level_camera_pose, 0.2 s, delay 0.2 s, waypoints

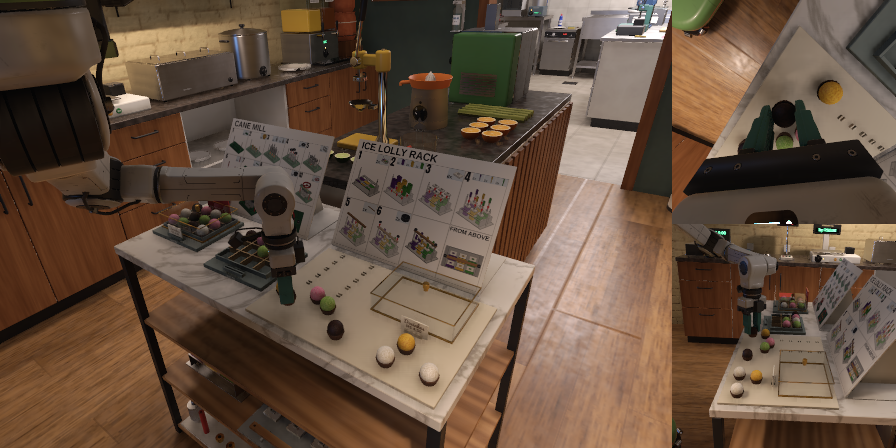R -130 566 752, 0 100 0, -18 0 98, 32. Base. Camera 1450, -2 47 88, 100 4 0
R467641438500600500482500598032 B500500500

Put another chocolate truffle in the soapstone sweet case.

R457635459499600500482500598030
